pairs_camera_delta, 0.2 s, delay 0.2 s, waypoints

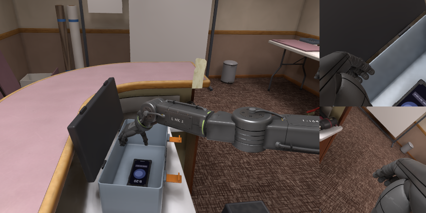R 642 -98 870, -3 89 45, -13 -45 88, 81, tips 13 -10 103, 18 89 104, 3 90 105, -11 90 102, -24 88 86. L -92 134 864, 8 79 60, 96 9 -25, 70, tips 12 2 104, 18 -80 106, 3 -81 105, -10 -81 102, -23 -82 89. Camera 703, 3 -89 -45

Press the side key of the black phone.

R: position x=-2 y=+56 z=+27 rotation rx=+0.1 ry=+0.0 rz=+0.1 | L: position x=-2 y=+56 z=+27 rotation rx=-0.5 ry=+0.6 rz=+0.3 grip=+1 thumb thumb_x=+0 thumb_y=+0 thumb_z=+0 index index_x=+0 index_y=+0 index_z=+0 middle middle_x=+0 middle_y=+0 middle_z=+0 ring ring_x=+0 ring_y=+0 ring_z=+0 little little_x=+0 little_y=+0 little_z=+0
